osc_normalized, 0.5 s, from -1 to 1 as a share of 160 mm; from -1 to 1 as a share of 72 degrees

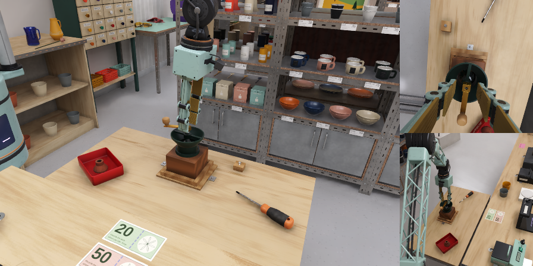R 776 259 1005, -11 0 -99, 2 -100 0, 50. Base. Camera 1168 -457 1417, -38 78 -49, 89 45 2

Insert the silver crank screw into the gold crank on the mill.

[0.421, 0.265, -0.008, 0.004, -0.029, 0.004, 0.44, 0.000, 0.000, 0.000]
